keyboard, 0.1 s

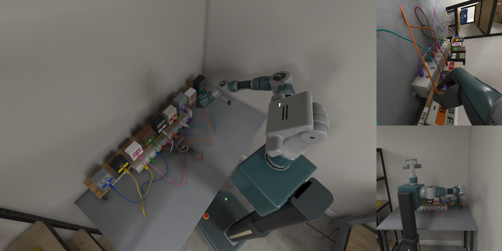R 68 984 816, -54 74 40, -61 -1 -79, 1, tips 17 37 124, 16 59 126, 7 45 62, -10 43 56, -22 42 51. Base. Camera 1119, 0 83 55, 100 0 0

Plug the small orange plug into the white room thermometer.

> x1
